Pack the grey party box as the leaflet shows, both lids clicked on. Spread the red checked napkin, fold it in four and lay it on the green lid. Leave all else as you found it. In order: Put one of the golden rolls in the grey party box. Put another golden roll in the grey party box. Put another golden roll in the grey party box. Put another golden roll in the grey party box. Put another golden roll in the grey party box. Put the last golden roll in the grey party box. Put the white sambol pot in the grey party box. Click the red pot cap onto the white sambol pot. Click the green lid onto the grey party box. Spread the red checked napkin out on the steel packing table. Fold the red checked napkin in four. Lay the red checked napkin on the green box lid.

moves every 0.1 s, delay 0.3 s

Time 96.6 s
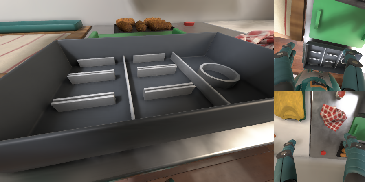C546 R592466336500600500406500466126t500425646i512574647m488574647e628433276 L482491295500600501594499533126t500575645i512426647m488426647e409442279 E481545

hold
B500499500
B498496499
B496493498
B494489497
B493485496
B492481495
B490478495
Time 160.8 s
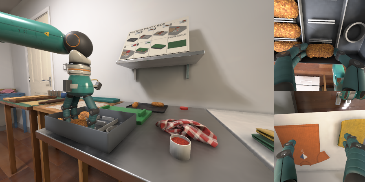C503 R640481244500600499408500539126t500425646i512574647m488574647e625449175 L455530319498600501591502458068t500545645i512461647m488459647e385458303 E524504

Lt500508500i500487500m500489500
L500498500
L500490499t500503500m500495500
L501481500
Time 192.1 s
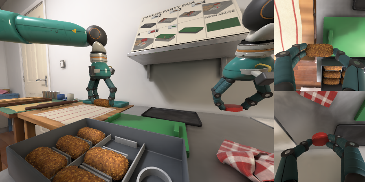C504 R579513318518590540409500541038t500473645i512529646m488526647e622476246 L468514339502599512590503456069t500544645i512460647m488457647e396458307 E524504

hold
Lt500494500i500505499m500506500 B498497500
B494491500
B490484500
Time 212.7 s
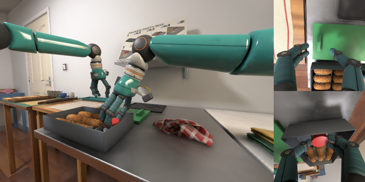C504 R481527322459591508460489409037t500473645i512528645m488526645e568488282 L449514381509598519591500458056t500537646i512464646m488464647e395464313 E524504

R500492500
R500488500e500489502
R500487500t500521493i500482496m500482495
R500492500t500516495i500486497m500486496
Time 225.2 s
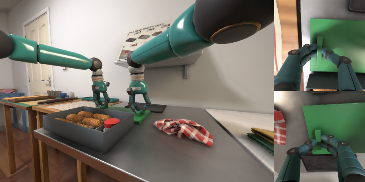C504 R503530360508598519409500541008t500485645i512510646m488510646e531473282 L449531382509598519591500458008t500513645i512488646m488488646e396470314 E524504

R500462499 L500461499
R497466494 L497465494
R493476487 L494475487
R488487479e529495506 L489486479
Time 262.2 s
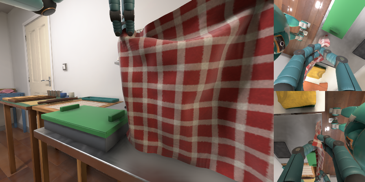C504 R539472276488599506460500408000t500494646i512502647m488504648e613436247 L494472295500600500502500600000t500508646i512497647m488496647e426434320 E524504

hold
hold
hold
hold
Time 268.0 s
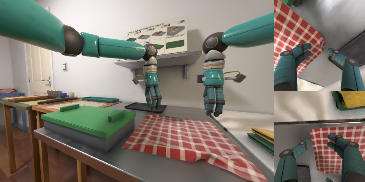C504 R568522336503600508460509409044t500469645i512530647m488530646e603465267 L516522355507599507477495597044t500531646i512471647m488470647e440463330 E524504

R484498466494500503500 L491496469496526504500
R486498471495500502500 L492496473497523504500e498494499
R490498478 L494497480497518503500
R494499485498500501500 L496498487498512502500
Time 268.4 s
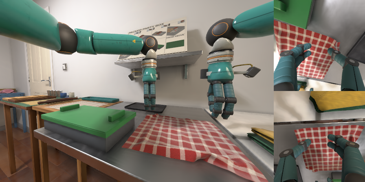C504 R562519321501600501460501408044t500469645i512530647m488530646e608463263 L512520341503600500517499599044t500531646i512471647m488470647e437461330 E524504

R497500493 L499500493
L500500498
hold
hold
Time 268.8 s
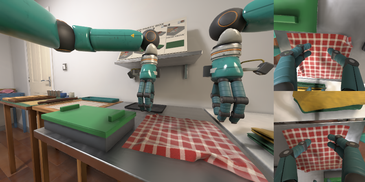C504 R558519313499600498460497408044t500469645i512530647m488530646e610462261 L510519334499600497540503592044t500531646i512471647m488470647e436460330 E524504

R500508503500499500500t500501500i500499500 L500509501t500499500i500501500m500501500
R500518506500498500500t500504500i500497500m500497500 L501519502500498500500
R499528508499498500500t500500501i500499500m500501500e496511505 L501529503
R499532508500498500500t500501500m500499500 L502533503500498500500
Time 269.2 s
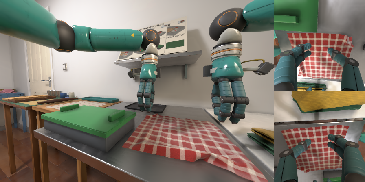C504 R558519313499600497460497408044t500469645i512530647m488530646e610462261 L510519333499600497539503592044t500531646i512471647m488470647e436460329 E524504

R500528505500498500500t500499500 L501529502500498500500
R500521502 L500521500
R500511500 L500510500
hold
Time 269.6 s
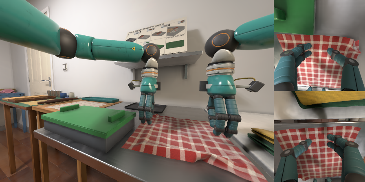C504 R558531316499600497463496407042t500470646i512529647m488529646e609467263 L510532334498600497537504593042t500530646i512471647m488471647e437465330 E524504

hold
hold
Rt500503500i500496500m500497500 L499503499t500496500i500504500m500505500
R500503500t500504500i500495500m500496500 Lt500495500i500505500
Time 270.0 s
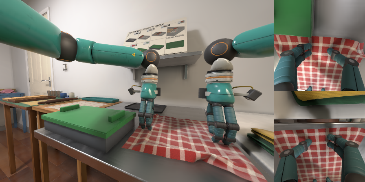C504 R558535316499600497464497407041t500470645i512529647m488529646e608471263 L510535335499600497536503593042t500530645i512471647m488471647e437468330 E524504

Rm500496500 Li500505500m500506500
Rt500504500i500495500m500496500 L500503500t500495500i500505500m500506500
Rt500504500i500495500m500496500 Lt500496500i500505500m500505500
Ri500495500m500496500 Lt500496500i500505500m500506500
Rt500503500i500495500m500496500 Lt500496501i500505500m500506500
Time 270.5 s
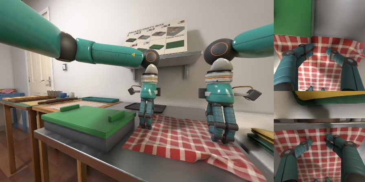C504 R558535316499600497464497407034t500474645i512524646m488525646e608471263 L510535335499600498536502593033t500526645i512476647m488476647e437468330 E524504

Rt500503501i500495500m500496500 Lt500496501i500505500m500506500
Rt500503501i500495500m500496500 Lt500496501i500505500m500506500
Rt500503501i500495500m500496500 Lt500496500i500505500m500506500
Rt500504500i500495500m500496500 Lt500495500i500505500m500506500
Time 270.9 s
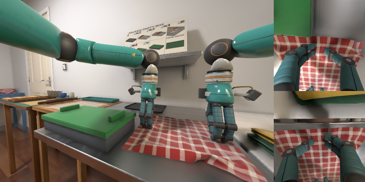C504 R557535316499600497464497407025t500477645i512519647m488521646e608471263 L510535335499600498536502593021t500520645i512481647m488483647e437468330 E524504

Rt500504500i500495500m500496500 Lt500496500i500505500m500506500
Rt500504500i500495500m500496500 Lt500496501i500505500m500506500
Rt500503501i500495500m500496501 Lt500497501i500505500m500506500
Rt500503501i500495500m500496500 Lt500496501i500505500m500505500
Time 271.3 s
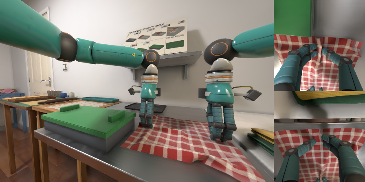C504 R557535316499600497464497407015t500482645i512513647m488516646e608471263 L510535335499600497536503593009t500514645i512487647m488489647e437468330 E524504

Rt500503501i500495500m500495500 Lt500496501i500505500m500506500
Rt500504501i500495500m500495500 Lt500496500i500505500m500505500
Rt500504501i500495500m500495500 Lt500495500i500506500
R501502500t500504500i500494499m500495500 L499502500t500499500i500506500m500502499
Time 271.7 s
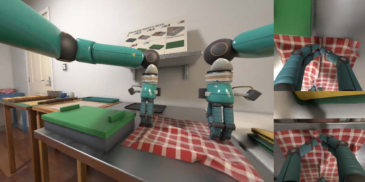C504 R557535316499600497464497407006t500487645i512508647m488512647e608471263 L510535335499600497536503593000t500509645i512492647m488495647e437468330 E524504

R501500500t500504500i500495500m500495500 L499501500t500489495i500508496m500510495
R501496499t500505500m500495500 L499497500t500480489i500515491m500518491
R500491499m500494500 L499492500t500473484i500520488m500523488
R500485500t500506500 L500485500m500523488
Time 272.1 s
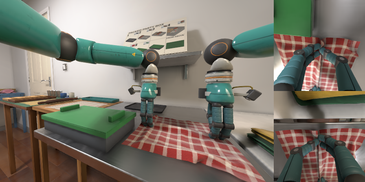C504 R558535316499600497464497407000t500492645i512504647m488507647e608471264 L510535335499600497536503593000t500509646i512496648m488496648e437468330 E524504

R500482500t500506497i500493497m500494497 L500482500
R501487500t500517491i500486493m500486493 L500487500
Rt500525485i500480489m500479489
Rt500526484i500480488m500478488
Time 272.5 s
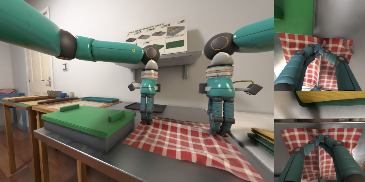C504 R557530316499600497464496407000t500493647i512503648m488505648e608469263 L510530334499600497536503593000t500506645i512497646m488498647e436466330 E524504

hold
Rt500522486
hold
Rt500518489i500486492m500483490
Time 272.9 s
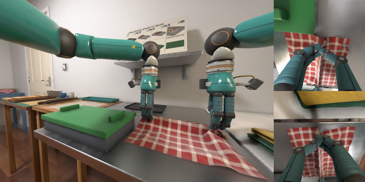C504 R558528316499600497464496407000t500499644i512499646m488503647e608467263 L510528334499600497536503593000t500506645i512497646m488498647e436465330 E524504

Rt500501496i500502497m500499495
Rt500482501i500519501m500517499
Rt500475502i500524501m500517499
Ri500521502m500523502
Rt500486501i500514500m500514501
Ri500507500
hold
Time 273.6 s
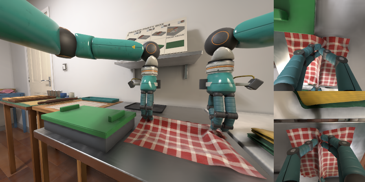C504 R558528316499600497464496407017t500482645i512516647m488515646e608467263 L510528334499600497536503593000t500506645i512497646m488498647e436465330 E524504

hold
hold
hold
hold
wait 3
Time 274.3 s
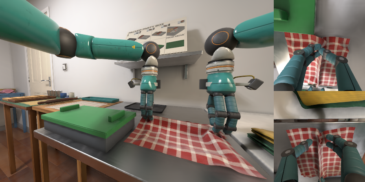C504 R558528316499600497464496407036t500473645i512526647m488526647e608467263 L510528334499600497536503593000t500506645i512497646m488498647e436465330 E524504

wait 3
R499507500
R499515500
R500518501
R500516501
R500510500
hold
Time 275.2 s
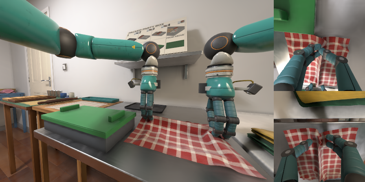C504 R557532316499600496464496407036t500473645i512526647m488526647e608469263 L510528334499600497536503593000t500506645i512497646m488498647e436465330 E524504

hold
hold
Rt500504501i500495500m500495500
hold
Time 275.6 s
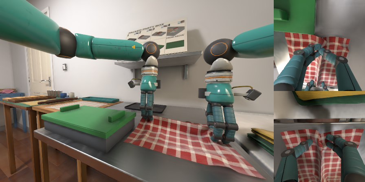C504 R558535316499600497463497407036t500473645i512526647m488526647e608471264 L510528334499600497536503593000t500506645i512497646m488498647e436465330 E524504

Rt500504500i500495500m500495500
Rt500505500i500495500m500495500
Rt500505500i500495500m500495500
Ri500495500m500495500
Rt500504501i500495500m500495500
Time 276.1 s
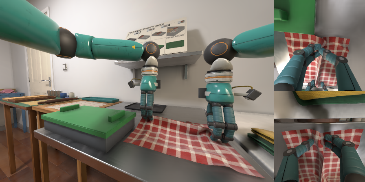C504 R558535316499600497464497407027t500477645i512521647m488521647e608471263 L510528334499600497536503593000t500506645i512497646m488498647e436465330 E524504

Rt500504501i500495500m500495500
Rt500504501i500495500m500495500
Rt500504500i500495500m500495500
Rt500505500i500494500m500495500
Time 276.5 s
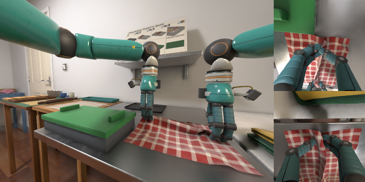C504 R558535316499600497464497407016t500483645i512516647m488516647e608471263 L510528334499600497536503593000t500506645i512497646m488498647e436465330 E524504

Rt500504500i500494500m500495500
Rt500504501i500494500m500495500
Rt500504501i500494500m500495500
Rt500504501i500494500m500494500
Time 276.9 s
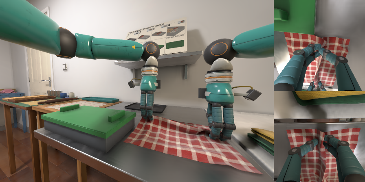C504 R558535316499600497464497407004t500489645i512510647m488511647e608471263 L510528334499600497536503593000t500506645i512497646m488498647e436465330 E524504

Rt500505500i500493500m500494500
Rt500501499i500498499m500494499
Rt500512494i500489495m500491496
Rt500522489i500482491m500484492
